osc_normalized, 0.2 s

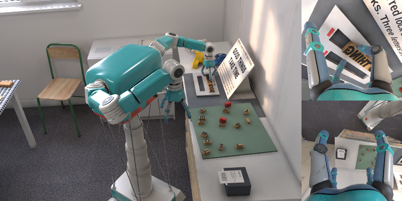R 446 -183 440, -1 0 -100, 0 100 0, 126, tips 0 -73 123, 72 0 123, 0 72 123, -72 0 123. L 142 743 51, 4 -6 -100, 81 59 0, 45, tips 0 29 123, 92 0 113, 0 -29 123, -93 0 112. Base. Camera 1056 -1094 1288, -52 63 -58, 81 59 -8

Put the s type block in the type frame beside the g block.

[0.000, 0.000, 0.000, 0.000, 0.000, 0.000, -1.00, 0.000, 0.000, 0.000, 0.000, 0.000, 0.000, 0.000, 0.000, 0.000, 0.000, 0.000, 0.000, 0.091, -0.092, 0.111, 0.008, 0.012, 0.040, 0.24, 0.000, 0.000, 0.000, 0.008, 0.000, -0.010, 0.000, -0.007, 0.000, -0.007, 0.000, -0.003, 0.000, 0.000, 0.000]
